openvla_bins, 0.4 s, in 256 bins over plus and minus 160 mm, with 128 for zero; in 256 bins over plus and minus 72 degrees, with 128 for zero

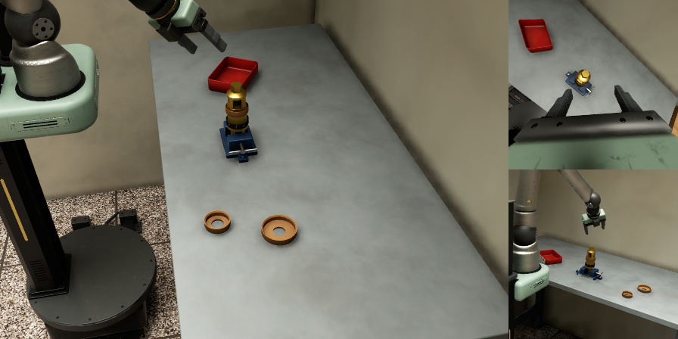R -104 -265 1140, 55 43 72, 76 10 -64, 80. Camera 833, 0 -77 -64

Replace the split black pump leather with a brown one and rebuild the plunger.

125 133 146 158 151 159 185
